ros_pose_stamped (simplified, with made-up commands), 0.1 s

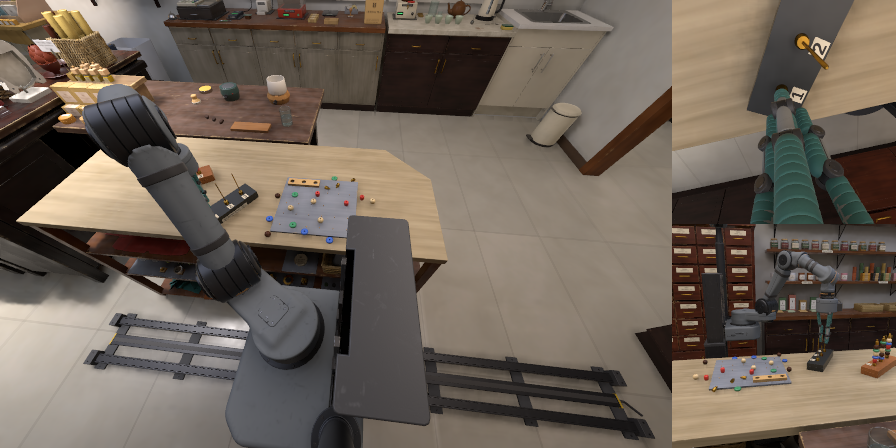R 443 -360 93, 0 0 -100, -87 -50 0, 20. Camera -53 96 661, 6 -59 -81, -100 -10 0
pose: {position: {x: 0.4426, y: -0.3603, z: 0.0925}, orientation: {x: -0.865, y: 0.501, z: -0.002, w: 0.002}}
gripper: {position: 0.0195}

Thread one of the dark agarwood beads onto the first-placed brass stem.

pose: {position: {x: 0.4427, y: -0.3611, z: 0.0686}, orientation: {x: -0.866, y: 0.501, z: -0.005, w: 0.001}}
gripper: {position: 0.0107}
